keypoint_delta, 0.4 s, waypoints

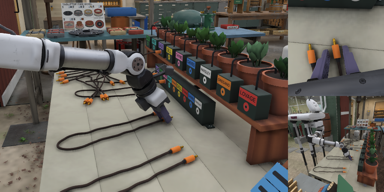R 62 372 788, 45 85 28, 53 0 -85, 27. Base. Camera 388, 0 36 93, 100 0 0

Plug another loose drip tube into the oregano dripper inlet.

R499500500516499477487499522 B500500500
